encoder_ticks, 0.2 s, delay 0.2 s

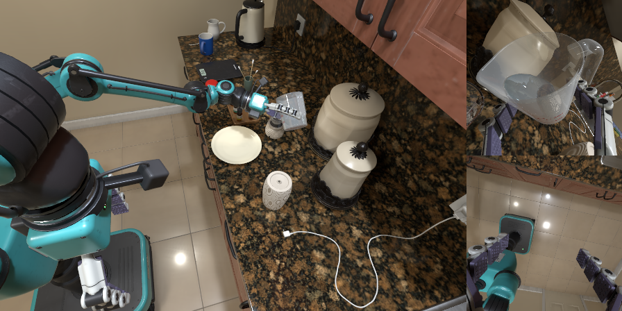R joints 18 8 82 0 90 -18, 484 -320 387, 0 0 -100, 0 -100 0, 116. L joints 2 72 113 75 36 -23, 982 72 179, 83 -54 -16, -21 -56 81, 85. Torso joints 210. Camera 600 -467 751, 18 59 -78, 96 -26 3
2247,2136,2976,2049,3070,1849,116,2076,2873,3338,2900,2463,1784,85,210

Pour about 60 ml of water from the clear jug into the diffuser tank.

2248,2135,2976,2049,3070,1848,116,2081,2881,3346,2975,2468,1783,75,210
